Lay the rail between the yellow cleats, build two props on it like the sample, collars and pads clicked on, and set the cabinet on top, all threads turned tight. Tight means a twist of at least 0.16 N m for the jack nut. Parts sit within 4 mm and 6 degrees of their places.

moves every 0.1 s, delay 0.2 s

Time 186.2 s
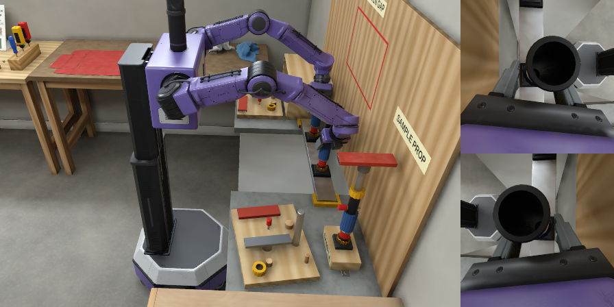C537 R597711545493582557599500513056e527625511 L600710604488582444402500521057e534624644

R503466477500499498500 L503469522500500499500
R503460474498499496500 L501466527501499497500
R502453473497501492500e481465493 L492467534503497493500
R499444475495503487500 L482470542506495489500
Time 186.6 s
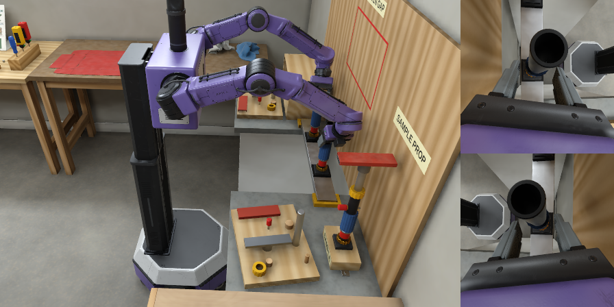C537 R597704541493582556599499513056e526621509 L601704609488582444402500521057e532621646

R494436481492505483500 L469476548508493486500e456438513
R488433487490506481500 L460480551509492484495e448438512
R481437496487503481500 L454486552510490483500
R477446503485499482500 L452491552510489484497
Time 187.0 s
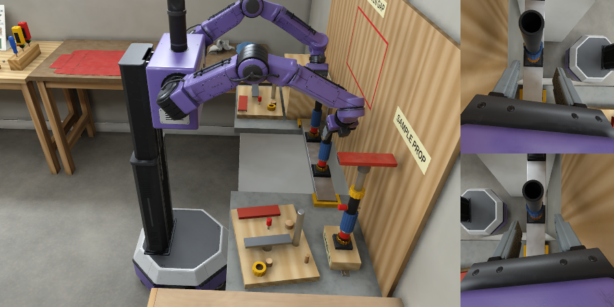C537 R598684532507586551598485511056e514602508 L595693623502586449402511516057e519601652

R475458510484494484500 L451496552511488487500
R475469513483491485500 L451500552511487491496
R476478514483488487500 L451505553511487495500
R476485513483485488500 L451510553511486500496
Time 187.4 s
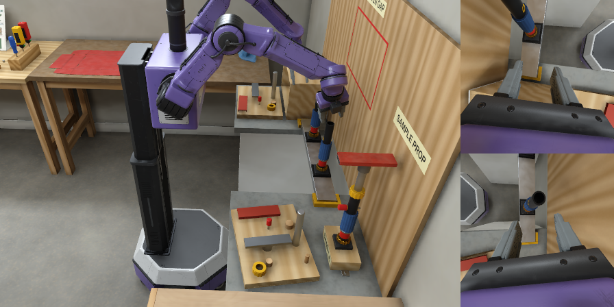C537 R590667533524590537593468516056e497586515 L580690640523589460404528506044e501587656

R478491513484484489500 L451517553511486505500
R479495514484483489500 L452523553512486509496
R482498513485482490500 L454531552512487513500
R483501513485482490500e477493506 L456537550512488516500
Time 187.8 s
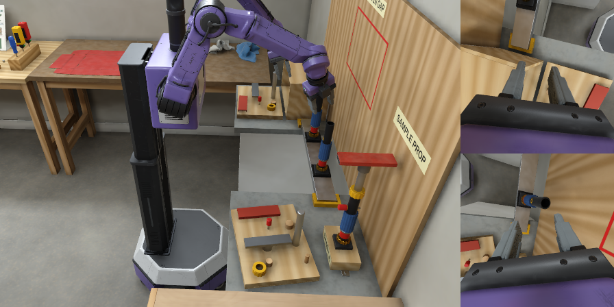C537 R584662537531591526586461534056e488582521 L567692655529592473404529496040e493583657

R484503513486482491500e484494480 L460543545511489518500
R485503514486482491500e490497462 L464547540511491518500
R487503515487482491500e494499458 L471549532510492517500
R489503516487481491500e497501466 L478548524509494514497
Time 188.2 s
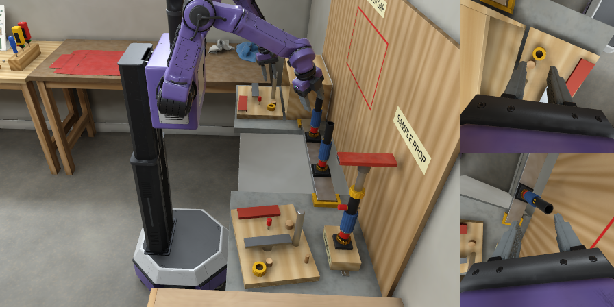C537 R578662541538591517572460556056e480579524 L553703671518598488402516485036e497584653

R490504518487481491500e498501479 L486540515506496510497
R491505521487480491497e499501491 L493529509504498506500
R493506524487480490500e500500502 L497517504
R494507526487480490500e500499510
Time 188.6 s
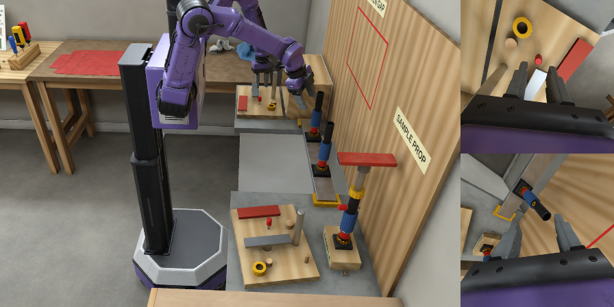C537 R573663547544589511552464577055e479579512 L545719680502600499402501479033e512594651

R496507528487480491500
R499508532488479491500
R503509537489479491500
R506510541489479492500
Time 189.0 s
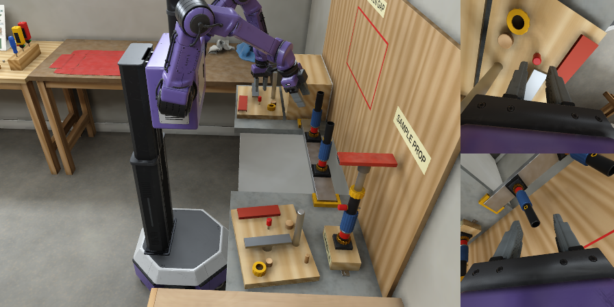C537 R572665554550586509533471590053e479579514 L544722681500600500402500478033e513595651

R506508533492484494500e513504515
Re516505495
Re519507477
R501500501e521509467
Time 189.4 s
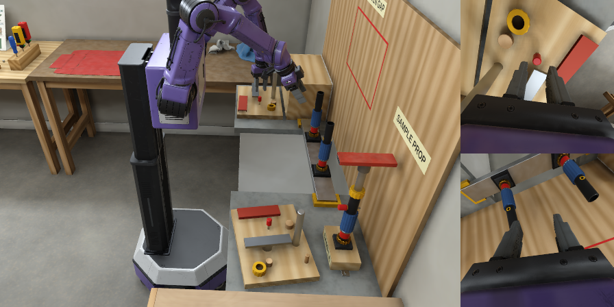C537 R573668566556582511509481598053e481579523 L544722681500600500402500478033e514595651

Re523512462
R502501505499498499500e525515467
R508504521497492496500e527514488
R515508539494485494500e529514512
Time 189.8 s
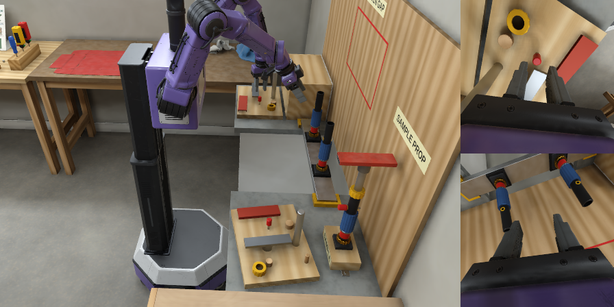C537 R574669568556582512506482598053e488582514 L544722681500600500402500478033e514595651

R523511554493480492500e532516530
R528515562493478492500e536521537
R533518564493478492500e538527539
R536521560494479492500e538532538
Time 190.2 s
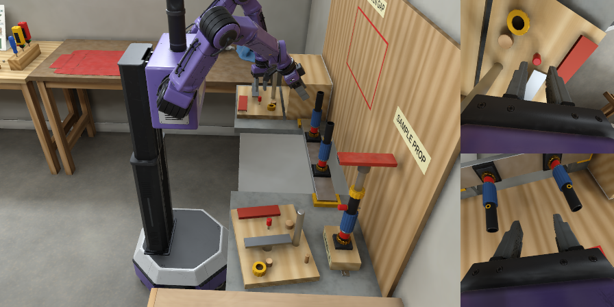C537 R578670578558580515493487599053e497587514 L544722681500600500402500478033e514595651

R536524550495482492500e534534534
R532524538496486493500
R523520524497491495500
R515515513
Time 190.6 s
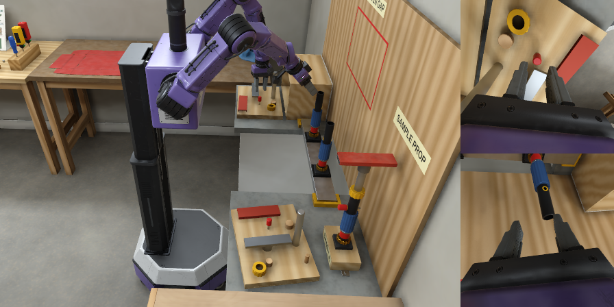C537 R589677597560576522470496595053e509596526 L544722681500600500402500478033e514595651

hold
R503504502
hold
hold
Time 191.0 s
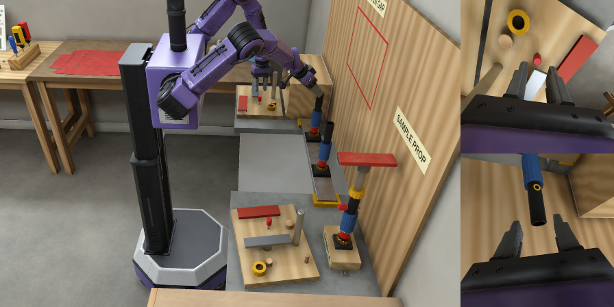C537 R595683603562575525462500593053e515603531 L544722681500600500402500478033e513595651

hold
R502502501 L499504500
R504505502 L499509500
R509511504 L500519500
R513517506 L500528500
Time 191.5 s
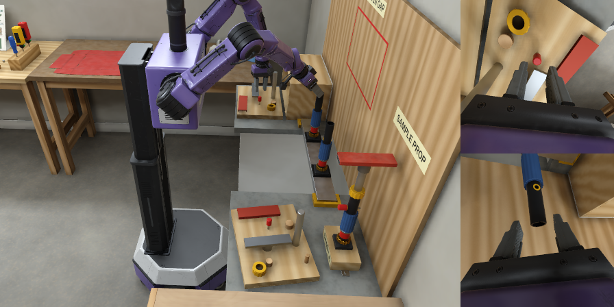C537 R596683603562574525462500593053e515603532 L544723681500600500402500478033e514595651

R515519507 L501531500
R515517506 L500529500
R511513505 L500522500
R507508503 L499515500
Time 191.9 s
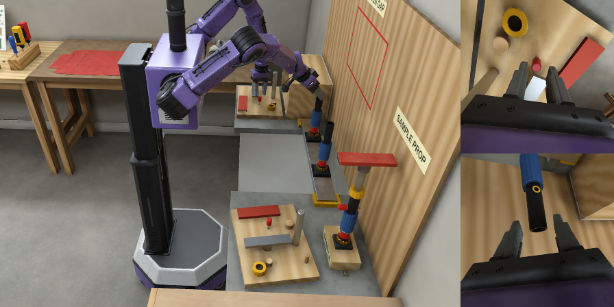C537 R599687605562575525462500593053e517607534 L544730681500600500402500478033e518600654

R503504501
hold
hold
R500500500500499500460 L500500500500500500467
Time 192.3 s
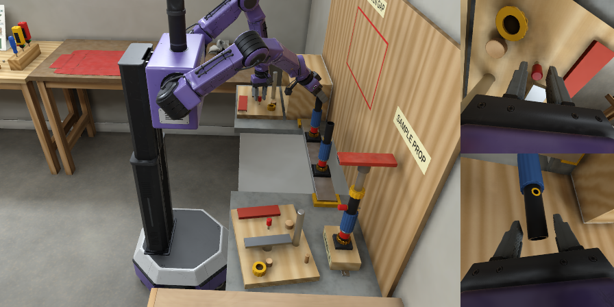C537 R602691606562574525462500593053e519611536 L544736681500600500402500478033e520604657

R500500500500499500460
R500500500500500500465
hold
hold
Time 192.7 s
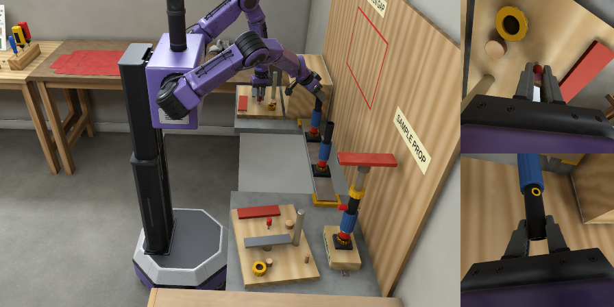C537 R602691606562574525462500592030e520611535 L544736681500600500402500478016e521604657

hold
hold
Le497499507
Le494498515
Le490497522
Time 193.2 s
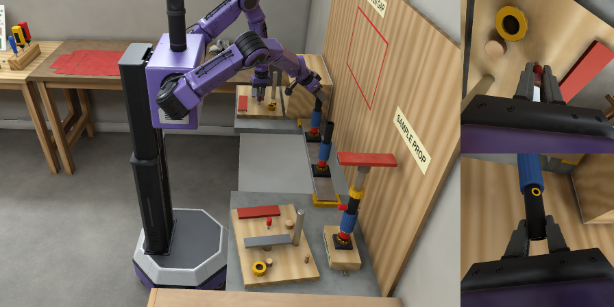C537 R602691606562574525462500593030e519611536 L544736681500600500402500478016e521604657

Le489498525
Le488499525
Le488499525
Le488500524
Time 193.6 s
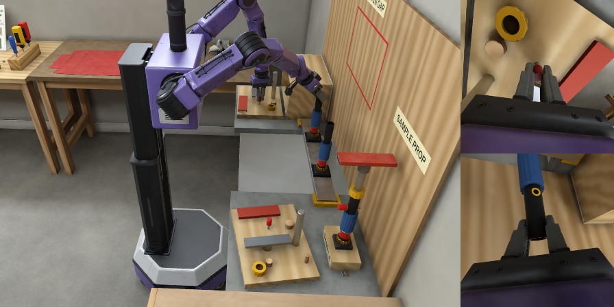C537 R602691606562574525462500593030e519611536 L544736681500600500402500478016e517603665

Le488501525
Le487502525
Le486504526
Le484505528
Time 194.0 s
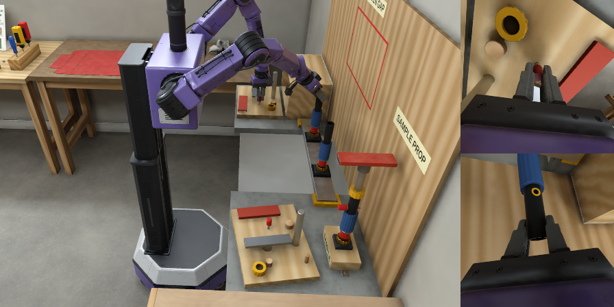C537 R602691606562574525462500593030e519611536 L544736681500600500402500478016e514603671

Le482507530
Le480509533
Le477513536
Le474517539
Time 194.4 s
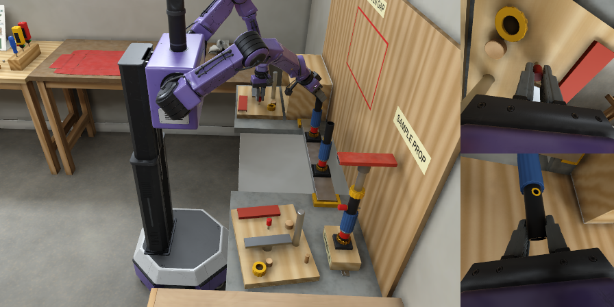C537 R602691606562574525462500593030e519611536 L544736681500600500402500478016e510604680

Le470523542
L500499500e469525540
L500495500e475517528
L500487500e481504514
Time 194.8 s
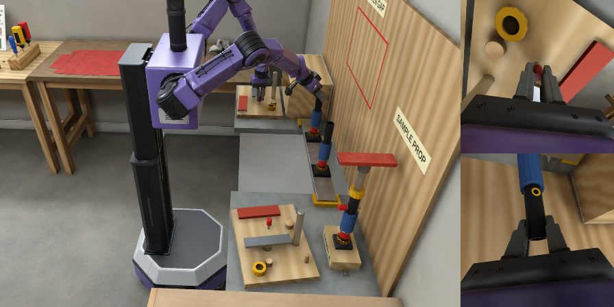C537 R602691606562574525462500593030e519611536 L544736681500600500402500478016e499611695

L501475499501501499500e483490502
L503465496502504498500e481480496
L506456487503509497500e482474490
L510454476504515495500e486473486
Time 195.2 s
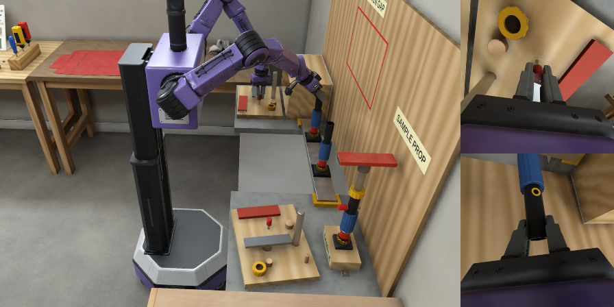C537 R602691606562575525462500593030e519611536 L544733681500600500402500478016e494612699

L514461462504519494500e495477483
L516472452504522493500e506482481
L516486445505523492500e518486477
L514497442505523490500e527487470
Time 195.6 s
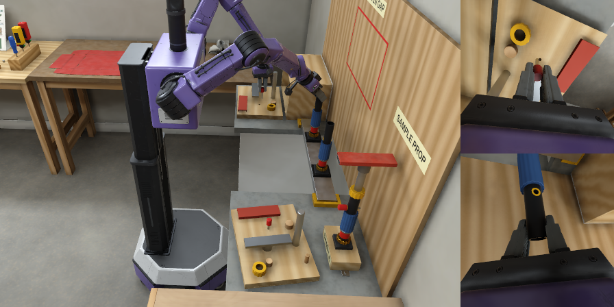C537 R602691606562574525462500593030e519611536 L547719675506600503401506492016e490604695

L512506442506522489500e535487461
L509512446506520489500e537489456
L505513458506515491500e532493461
L503512470504511493500e524497470
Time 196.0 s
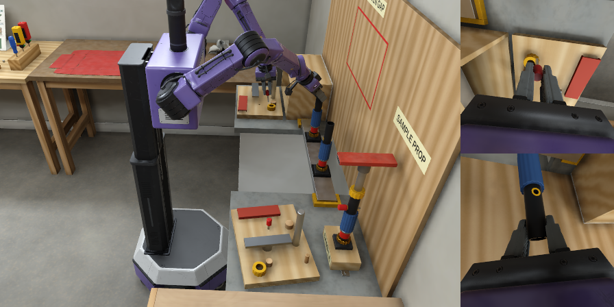C537 R602691606562574525462500593030e519611536 L552716657517598507403515517016e497599686

L502510480503507494500e517501481
L501509484503506495500e515507492
L497513478502508497500e515534528
L499510480503507497500e507570567
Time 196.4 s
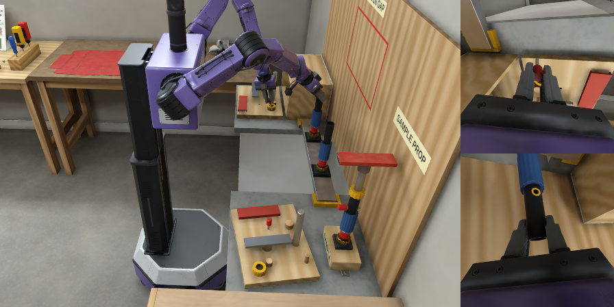C537 R602691606562574525462500593030e519611536 L553720646527596510408522532016e506597674

L501509478502507496500e501600583
R500500501500500500500 L503506484502505495500e492613575
L506503496504502494500e484609557
L506503500505502494500e482597537
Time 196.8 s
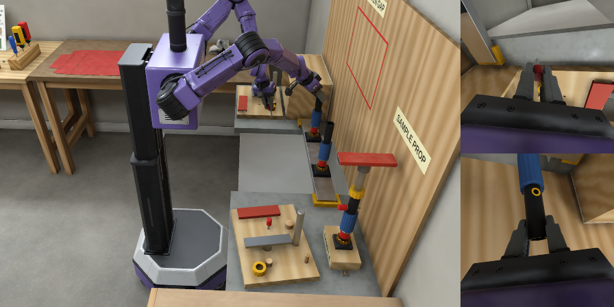C537 R602691606562574525462500593030e519611536 L552723638530595510412524541016e510614688

Re500500499 L505503502505501494500e482583521
L504505500505502495500e485568510
L503506497505502495500e489558503
R500500500 L503507494504503495500e492550497
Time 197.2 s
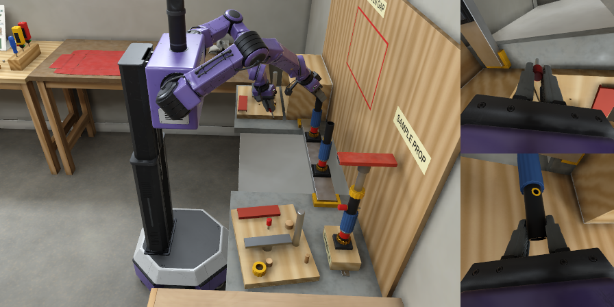C537 R602691606562574525462500593030e519611536 L554725636536592513415527545016e506646703

L503512486506505493500e495558489
L504517479509508491500e498563480
L504522474513510489500e502564472
L504524471515511487500e504558467
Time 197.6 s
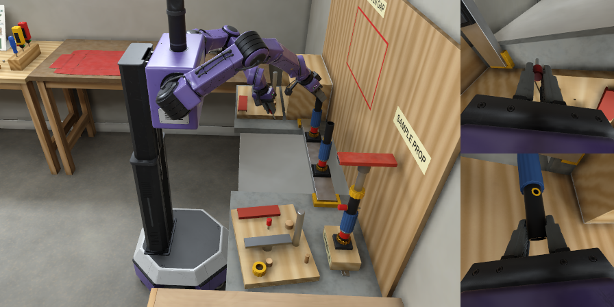C537 R602691606562574525462500593030e520611535 L555727634542589516418529549016e503664703

L504525469516511486500e507548465
L504525468517512485500e509539464
L504525468517512485500
L503525468518513486500
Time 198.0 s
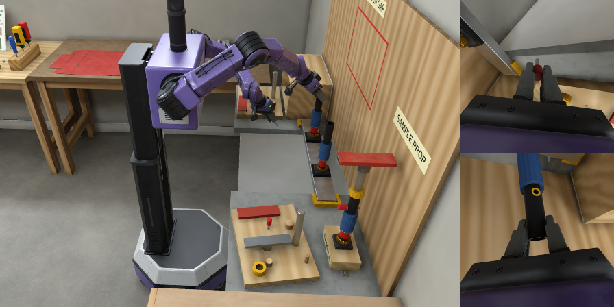C537 R602691606562574525462500593030e520611536 L557735625557578525429531564016e505686691

L502523469518513486500
L502522469518513486500
L501519469518513487500
L501516469518513487500
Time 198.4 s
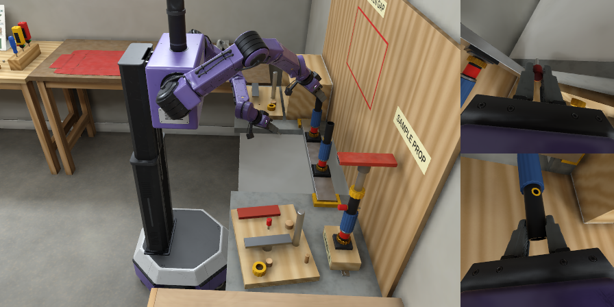C537 R602691606562574525462500593030e520611536 L558742617570564530442527576016e508693682

L500510469518513487500
L500503468517514487500
L501489470516515487500
L506472475514516486500
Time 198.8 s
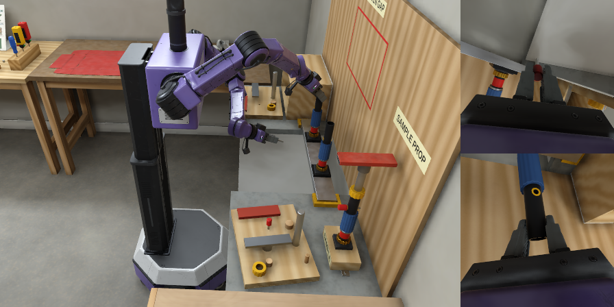C537 R602691606562574525462500593030e520611536 L558748606584544531459517590016e511699668

L511456484512516486500
L517442495510515486500
L520434505508514486500
L523431513505513487500
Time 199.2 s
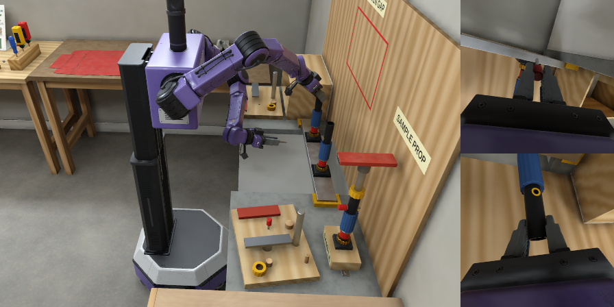C537 R602691606562574525462500593030e520611536 L560739598594526520477507597016e517694666

L526431517503512487500e520440533
L529433519502511488500e519431531
L533441517502511489500e518426521
L536454513503510490500e517427510
